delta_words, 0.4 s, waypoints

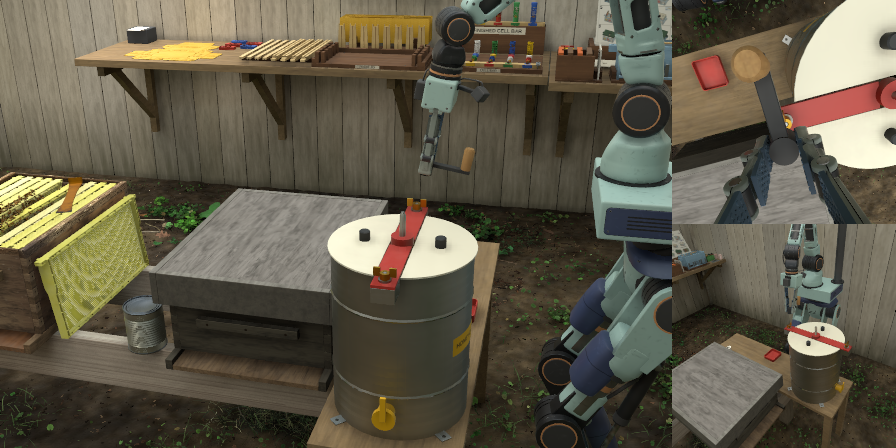R 179 524 1512, -16 99 3, -26 -1 -97, 27. Base. Camera 1000, -1 40 92, 100 2 0

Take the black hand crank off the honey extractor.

R right 33 down 33 away 82 tipaway 2 tipleft 4 close 26 B500500500
